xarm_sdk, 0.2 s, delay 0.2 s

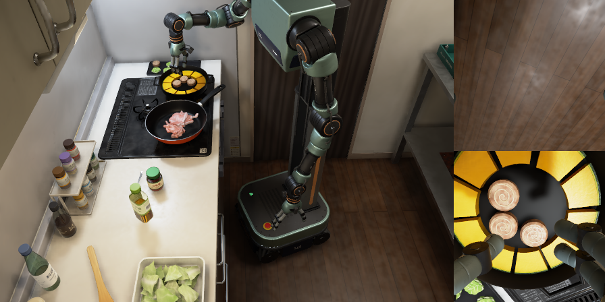R 392 -390 1012, 0 -1 -100, 72 69 0, 43, tips 0 -31 145, 12 29 147, -12 29 147. L 138 316 555, 10 9 -99, -99 4 -9, 126, tips 0 75 145, 12 -74 147, -12 -74 147. Base. Camera 680 1191 2063, -21 -67 -72, -94 34 -5
right.set_servo_cartesian([392.3, -390.5, 1012.0, -179.8, 0.3, 134.0])
right.set_gripper_position(292)
right.move_thumb(0.0, -31.0, 145.5)
right.move_index(11.5, 29.4, 146.9)
right.move_middle(-11.5, 29.5, 146.5)
left.set_servo_cartesian([138.4, 315.9, 554.8, -174.6, 5.5, -91.5])
left.set_gripper_position(850)
left.move_thumb(0.0, 75.1, 145.5)
left.move_index(11.5, -74.1, 146.5)
left.move_middle(-11.5, -74.1, 146.5)
base.move(0.0, 0.0, 0.0)

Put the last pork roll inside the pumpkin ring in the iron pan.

right.set_servo_cartesian([393.6, -392.1, 1010.8, -179.8, 0.2, 133.9])
right.set_gripper_position(294)
right.move_thumb(0.0, -30.6, 145.5)
right.move_index(11.5, 29.6, 146.9)
right.move_middle(-11.5, 29.1, 146.5)
left.set_servo_cartesian([139.4, 314.9, 555.2, -174.6, 5.6, -91.5])
base.move(-20.8, -66.1, 10.7)
